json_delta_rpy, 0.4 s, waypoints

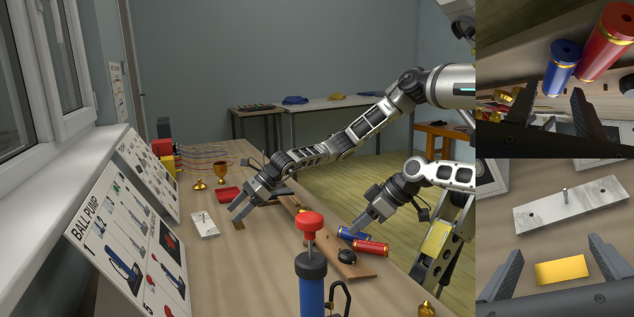R 647 -339 41, 75 -16 -64, -21 -98 0, 80. L 426 -65 52, 40 -54 -74, 80 60 1, 41. Base. Camera 994 579 463, -37 -90 -25, -91 40 -8

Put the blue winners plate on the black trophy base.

{"right": {"position": {"x": 0.0, "y": 0.1, "z": 0.1}}, "left": {"position": {"x": 11.2, "y": -14.8, "z": -21.8}}}
